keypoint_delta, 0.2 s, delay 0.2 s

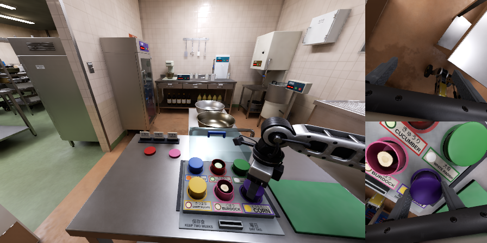R 230 365 257, 0 100 0, 65 0 76, 58. L -445 210 147, -5 99 13, 95 1 33, 110. Base. Camera 428, 0 45 89, 100 0 0

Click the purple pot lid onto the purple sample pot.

R501512500504500506495500495 L500500500
